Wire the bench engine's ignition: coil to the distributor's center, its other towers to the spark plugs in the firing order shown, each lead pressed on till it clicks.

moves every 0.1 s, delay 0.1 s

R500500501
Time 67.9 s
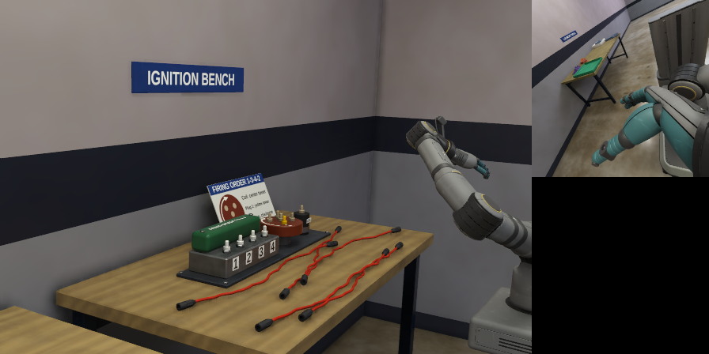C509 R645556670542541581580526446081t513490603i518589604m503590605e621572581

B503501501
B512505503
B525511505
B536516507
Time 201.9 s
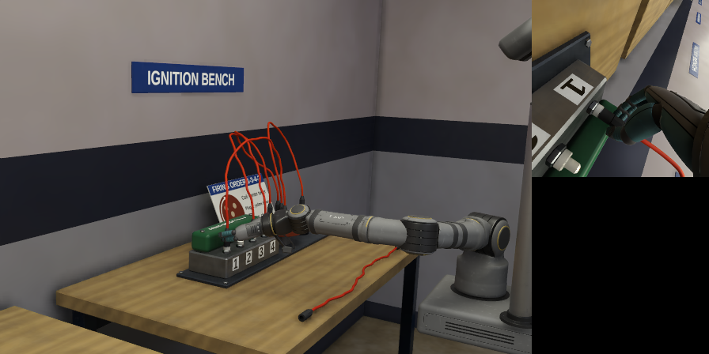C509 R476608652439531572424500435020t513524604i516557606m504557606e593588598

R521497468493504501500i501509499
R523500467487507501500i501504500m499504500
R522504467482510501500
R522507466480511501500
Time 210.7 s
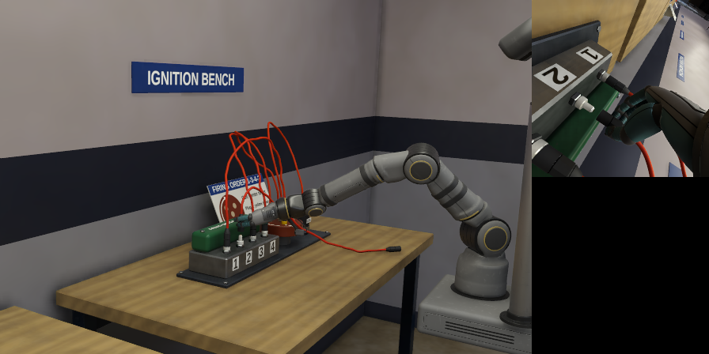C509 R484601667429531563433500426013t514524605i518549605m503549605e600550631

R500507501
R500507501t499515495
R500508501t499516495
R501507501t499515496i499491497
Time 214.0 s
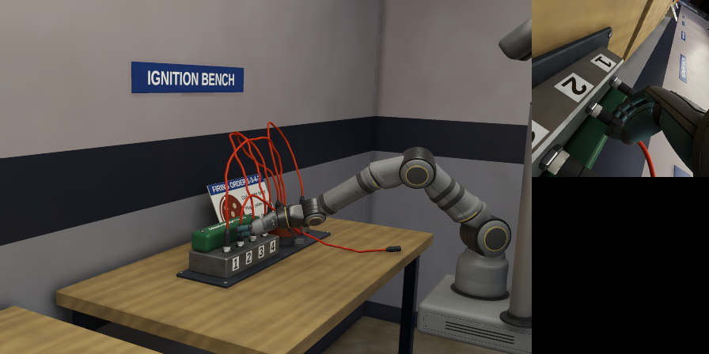C509 R485607667429531564433500426018t514523604i519554606m504554606e598552631

R527484485494506498500t499488500i499513499m500512499
R529487494488511496500t499492501i499508500
R529493507485514494500m499505500
R528497516484515493500
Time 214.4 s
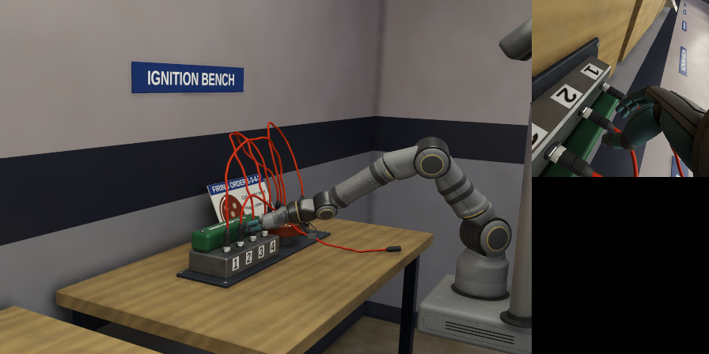C509 R494603663436539566427496432042t513512605i518567605m504566605e605545628

R528500522484516493500
R527502526484517494500
R528502528484517494500
R529503529485517495500
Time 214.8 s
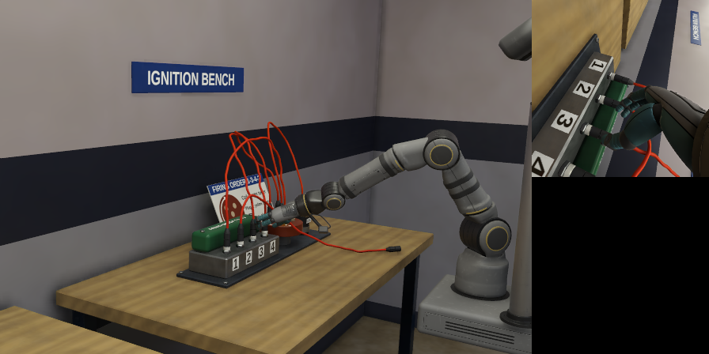C509 R504603671453557568415491448043t513511605i518567605m503567605e612540631

R530503530485517495500
R531504531485518495500
R533504532486519496500
R534504532487519497500
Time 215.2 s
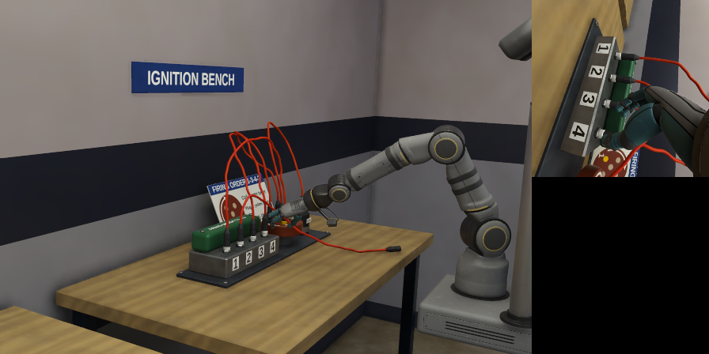C509 R515605682471571564405490469043t513511605i518567605m503567605e617537635

R536504533488520497500
R538505533488520497500
R539505532489521498500
R541506532490522499500
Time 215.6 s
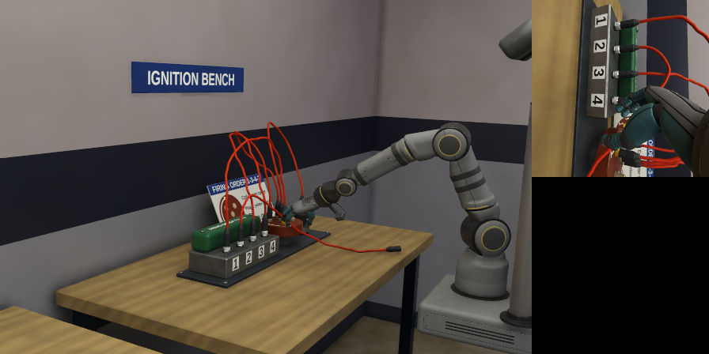C509 R528607693489581557401491494043t513511605i518567605m503567605e621535637

R542505531492522500500
R543505531493522500500
R544505530494522500500
R544506528494523500500
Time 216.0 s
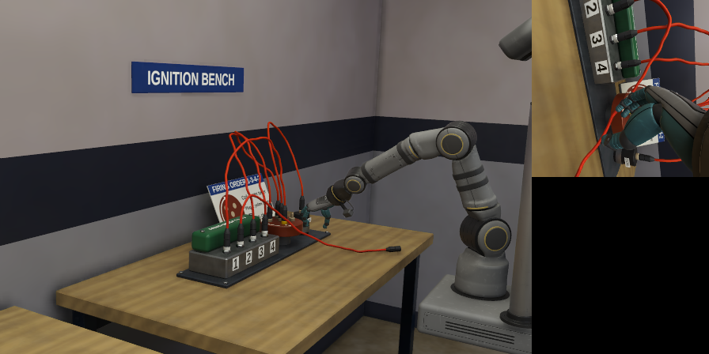C509 R543609704504587550403492521043t513511605i518567605m503567605e623534636

R544506527495523501500
R545506525496523501500
R546505524497523502500
R546505522497524502500
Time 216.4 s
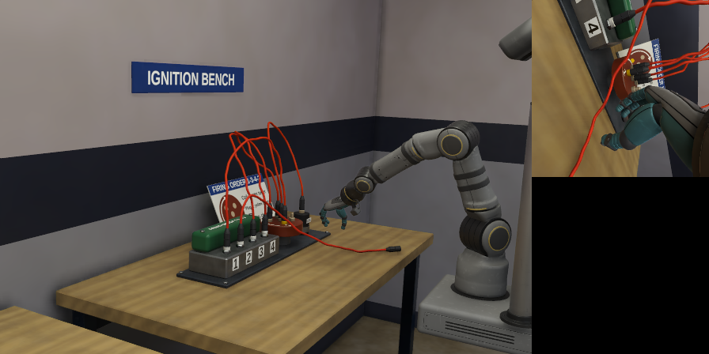C509 R559612714515590541412493548043t513511605i518567605m503567605e624534634

R546506521497524502500
R546506519497523502500
R546507517497523502500
R546507516498523502500
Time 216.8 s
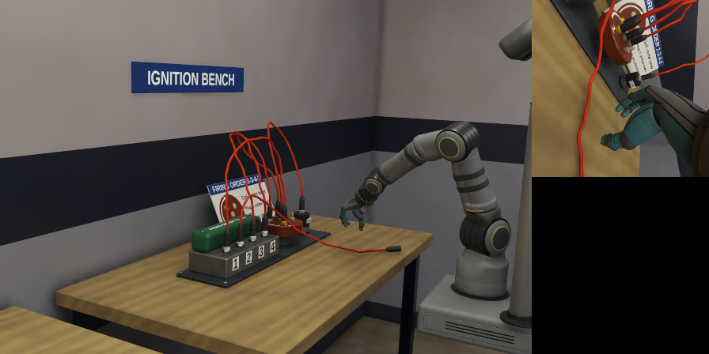C509 R575614721523592532430493571043t513511605i518567605m503567605e623535632

R546507514498523503500
R546508513497523503500
R545509511497523503500
R544511509497523503500
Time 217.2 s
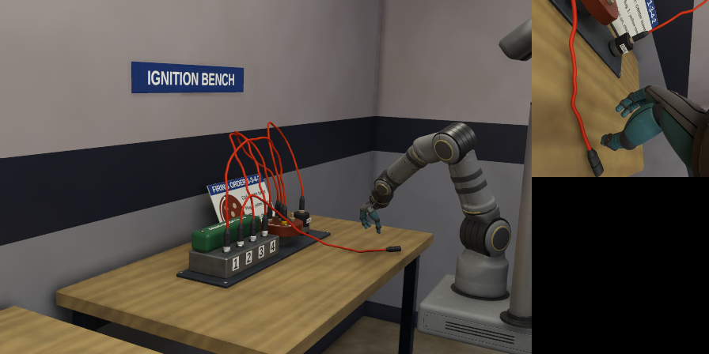C509 R591617726527594522453494588043t513511605i518567605m503567605e620536631

R539516506497521503500
R533519504497518503500
R521515503498512502500
hold
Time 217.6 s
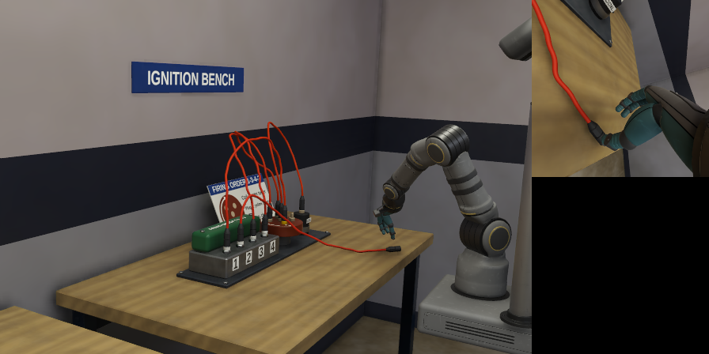C509 R605622728528595511475496597043t513511605i518567605m503567605e616538633

hold
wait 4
R499500501
hold
hold
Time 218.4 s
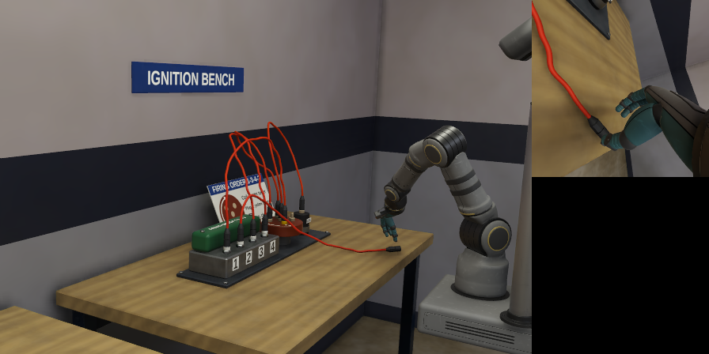C509 R606623729528596510478496598043t513511605i518567605m503567605e615538633

hold
R501517500500497500500t500505500i500497500m500497500
R502532500499495500500t500507500i500495500m500495500
R502533500i500495500m500495500
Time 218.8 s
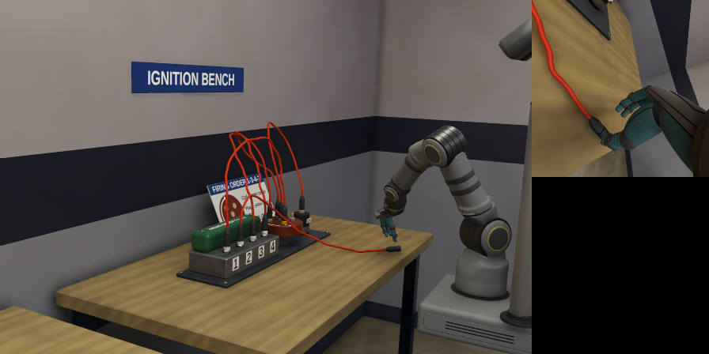C509 R606625729528596510478496597041t513512605i518566605m503566605e614539634

R502521501t500506500i500495500m500495500
Rt500505500i500495500m500495500
Rt500505500i500494500m500495500
Rt500506500i500494500m500495500
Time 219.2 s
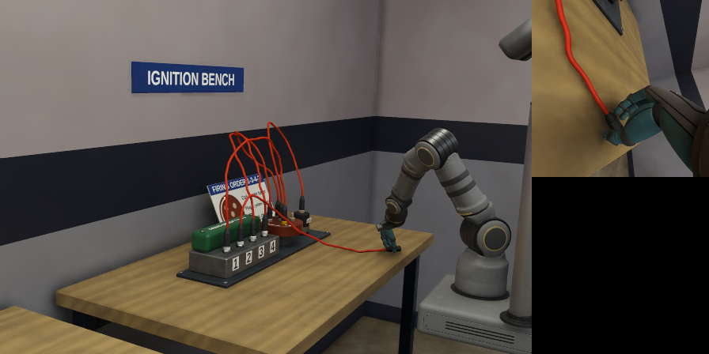C509 R606634729528596510474497597027t513520605i518560605m503560605e611541638

Rt500505500i500494500m500495500
R500500500t500506500i500494500m500495500
Rt500506500i500494500m500495500
Rt500501499i500499499m500495500
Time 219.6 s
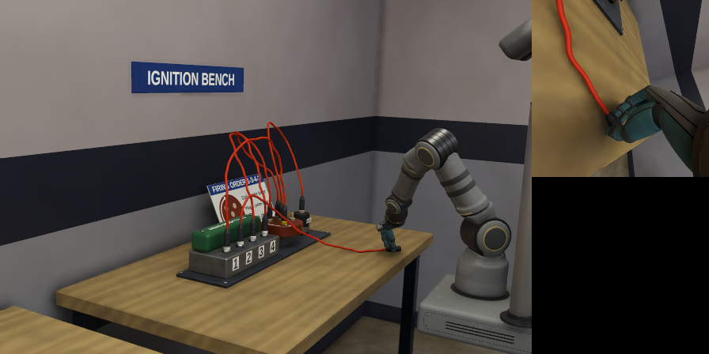C509 R606634729527596510474497597015t513525605i518553606m503554605e611541638

Rt500509497i500494498m500498499
Rt501517494i499489496m500496498
Rt502523491i499486495m501495497
Rm501494497
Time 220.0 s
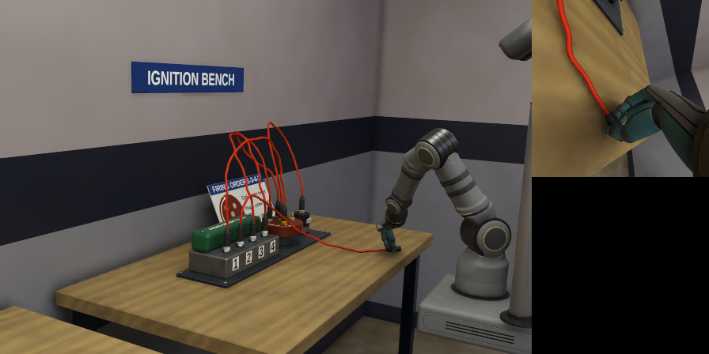C509 R606634729527596510474497597013t513527605i518552605m503552605e611541638

R500498502
R500488505501502503500t502521492i499486495
R501478510501505507500m500493497
R501473514502509512500
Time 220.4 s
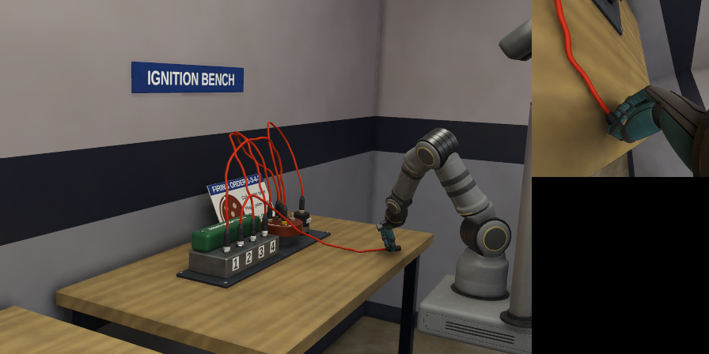C509 R606633729527596510475496597012t513528604i517552605m504552605e612540638

R502473517502512515500
R501474519503513518500
R501475521503513519500
R500475522504513519500
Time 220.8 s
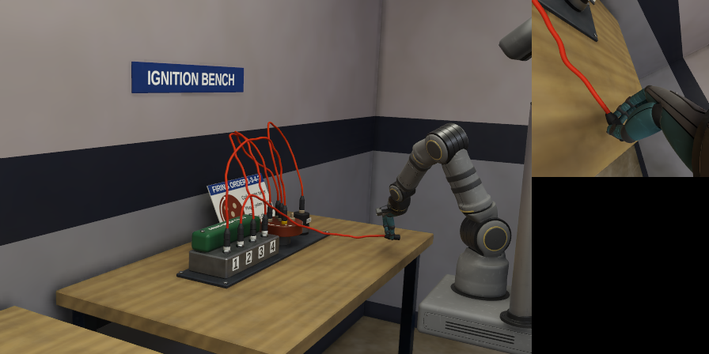C509 R606623734512599510488492599012t513528604i517552605m504552605e619537639

R499476524504513519500
R497475525505512520500
R496475526505511520500
R494475526506510520500
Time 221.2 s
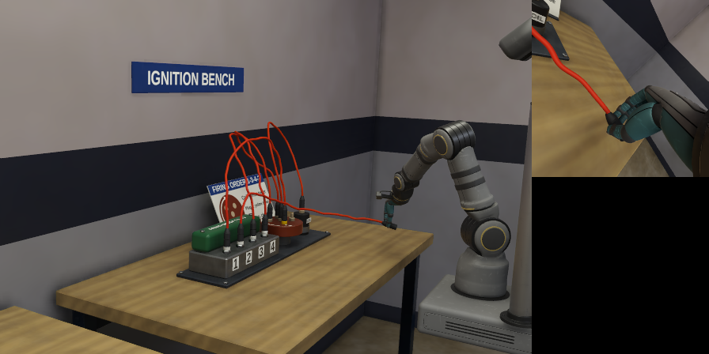C509 R605615742490599514506487599012t513528604i517552605m504552605e624535643

R492474526506510520500
R488474527507509521500
R485473527507508521500
R480474526507507521500
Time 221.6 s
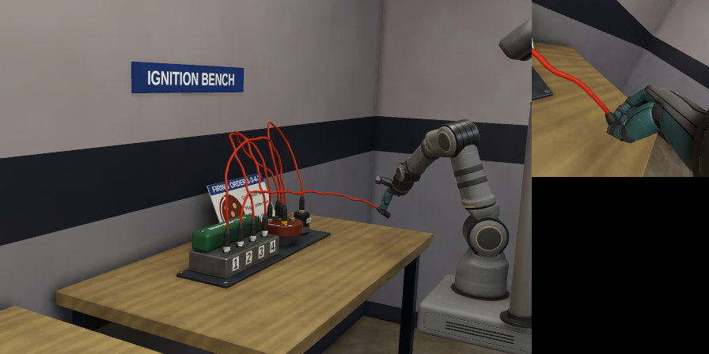C509 R601605752468592522522484596012t513528604i517552605m504552605e628534647

R475474525508506521500
R468475521509505522500
R461477516509504522500
R453480509509502522500
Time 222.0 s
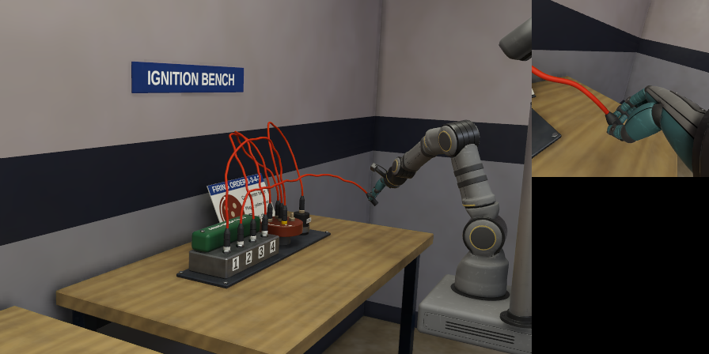C509 R592596761448579533533484593012t512528604i517552605m504552605e629534651

R446484502509500522500
R441489494509498521500
R438493486508496521500
R438499480506494519500
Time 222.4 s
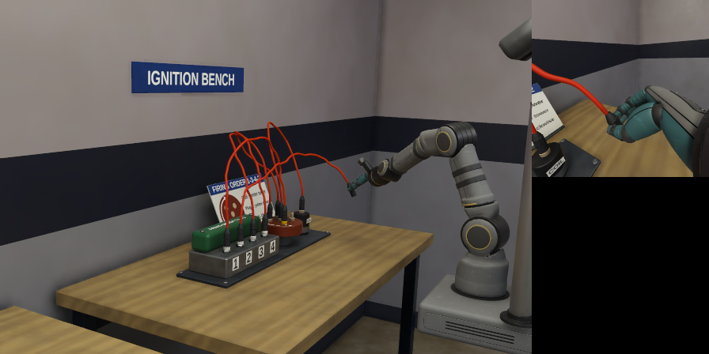C509 R573589762430559540539484591012t512528604i517552605m504552605e628536655

R439502476505491518500
R440506474503489515500
R441509473500487514500
R442513472497484511500
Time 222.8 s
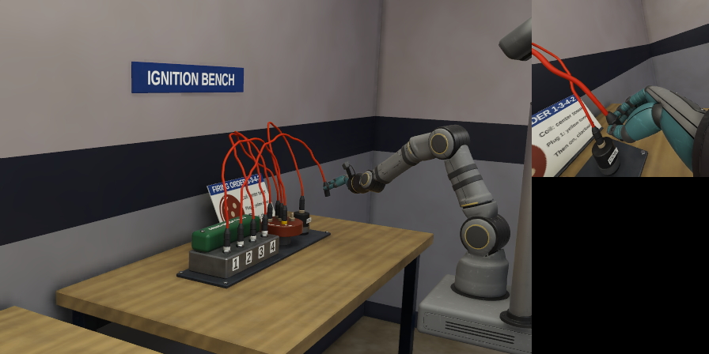C509 R552589753415539536533487593012t512528604i517552605m504552605e624538657

R444516473495483509500
R450520479493484506500
R459521485493486504500
R475516492495491502500
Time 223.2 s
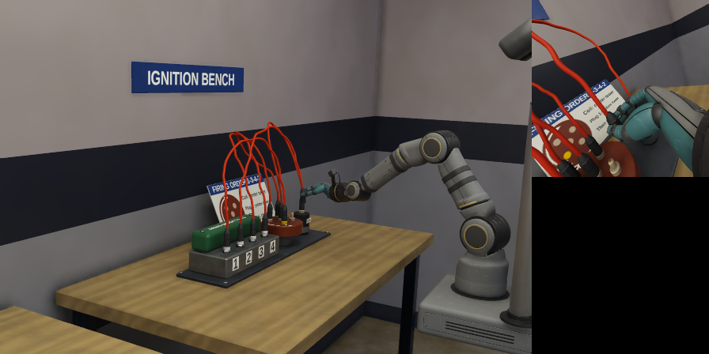C509 R532594743406530517516495599012t512528604i517552605m504552605e620543663

R489508497
hold
hold
hold
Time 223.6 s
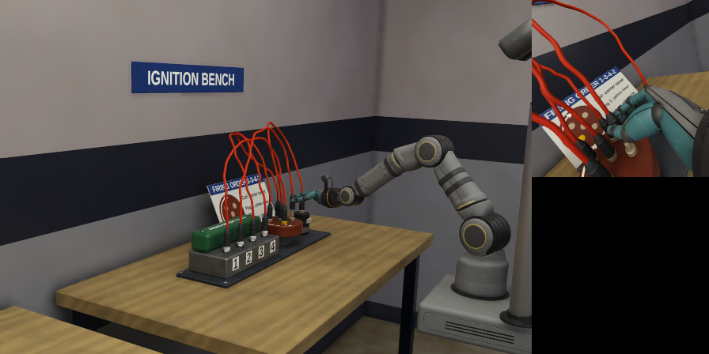C509 R525598740405529508509500600012t512528604i517552605m504552605e618546666

hold
hold
hold
R500503500
R499506500
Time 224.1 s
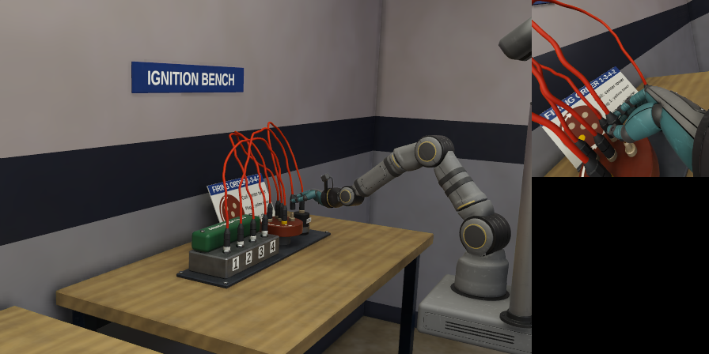C509 R525598740405529508509500600012t512528604i517552605m504552605e618546666

R499508500
R499507500
R500508500
R500508500
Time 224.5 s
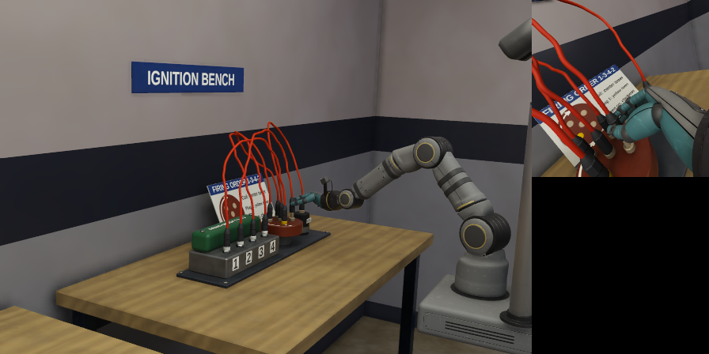C509 R525601740405530508509500600012t512528604i517552605m504552605e617546667

R500507500
hold
hold
hold
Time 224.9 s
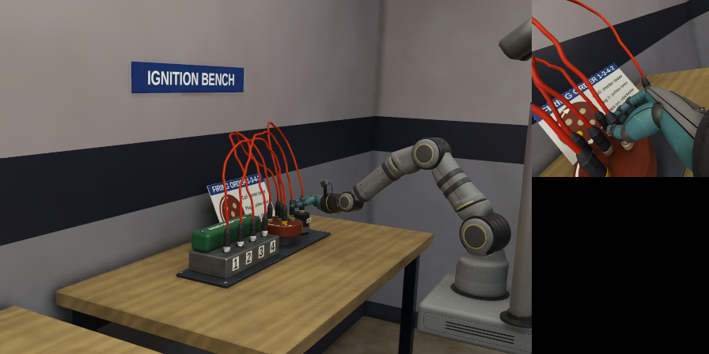C509 R525603740405529508509500600012t513528604i517552606m504552605e617547668

R501504499t503524490i500483493m500493497
R501507497t504532484i500477489m500490495
R500512496m500489495
R498514496t504532483
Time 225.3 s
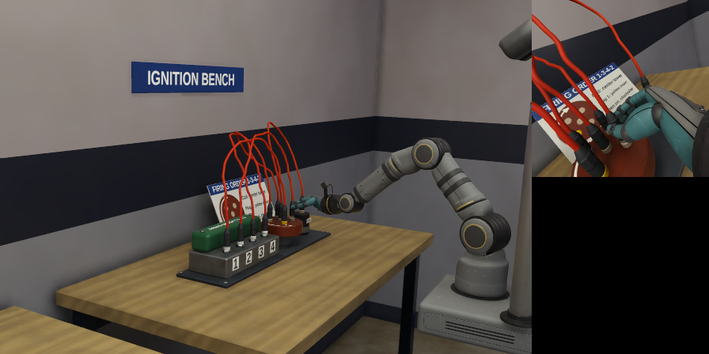C509 R525604740405529508509500600011t514528604i517552605m503552605e617547668

R497517496
R497519496
hold
R496516497
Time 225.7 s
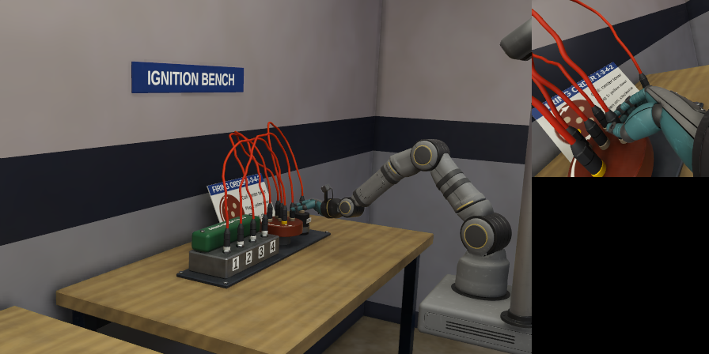C509 R526606739404528509509498600011t516529604i518552606m503553605e616549669

R496515497
hold
hold
hold
